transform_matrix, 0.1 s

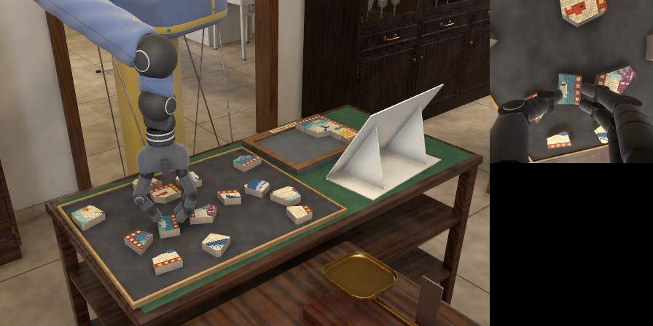R 683 -794 56, 0 0 -100, 66 75 0, 29, tips 0 -27 176, 15 25 178, -15 25 178. Camera 1422 -1536 710, -51 73 -46, 82 57 -2
matrix: -0.751 0.660 0.001 0.683 0.660 0.751 -0.001 -0.794 -0.001 -0.001 -1.000 0.056; gripper: 0.029; thumb: 0.000 -0.027 0.176; index: 0.015 0.025 0.178; middle: -0.015 0.025 0.178

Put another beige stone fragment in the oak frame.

matrix: -0.751 0.661 0.001 0.682 0.661 0.751 0.001 -0.795 0.000 0.002 -1.000 0.048; gripper: 0.030; index: 0.015 0.026 0.178; middle: -0.015 0.025 0.179
